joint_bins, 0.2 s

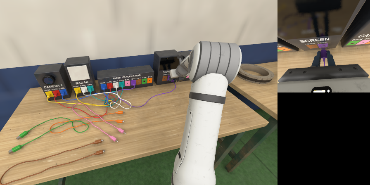R joints 26 28 93 37 29 -56, 701 -241 59, 62 2 -78, 4 -100 0, 20. Torso joints 335. Base. Head -12 38. Camera 8 133 530, 77 -16 -61, -20 -98 0

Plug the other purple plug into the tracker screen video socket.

127 130 125 127 129 129 0 128 128 128 128 128 128
